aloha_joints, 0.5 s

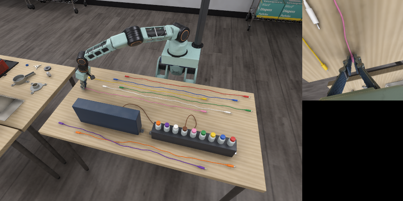R joints 35 71 -44 60 41 47 17, 401 -621 25, 0 -31 -95, 100 -1 0, 11. Torso joints 329. Base. Camera 1171 133 936, -63 -19 -75, -26 96 -3
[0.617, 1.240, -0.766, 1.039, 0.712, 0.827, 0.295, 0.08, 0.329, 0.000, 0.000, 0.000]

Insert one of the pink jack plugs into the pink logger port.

[0.620, 1.080, -0.695, 1.139, 0.666, 0.831, 0.007, 0.00, 0.329, 0.000, 0.000, 0.000]
